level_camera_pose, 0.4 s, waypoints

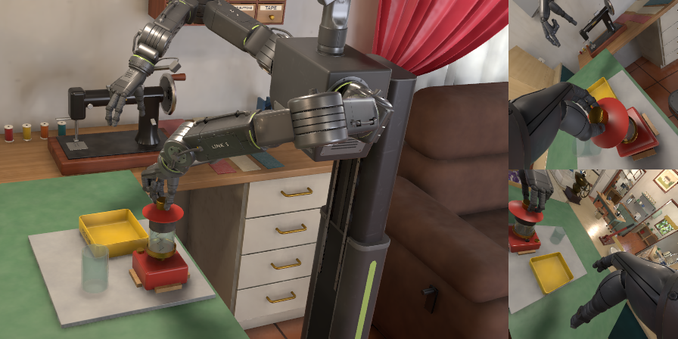R -242 649 1611, 0 100 0, -59 0 -80, 81, tips 13 -11 103, 20 89 104, 5 90 105, -8 34 56, -18 33 50. L -120 729 1345, 0 100 -1, 59 -1 -81, 24, tips 12 -22 104, 20 -59 105, 4 -57 105, -8 -34 51, -17 -33 46. Base. Camera 1793, 5 42 90, 99 -11 0
R440662653500600500441500420081t500500500i500500500m500500500r500500500l500500500 L470682586500600499559499419024t500500500i500500500m500500500r500500500l500500500 B500500500

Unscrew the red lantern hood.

R439662653500600500441500420081r500500499 L470682587501600500590499456010t503485495i498508498m501508497r499500497l500500498
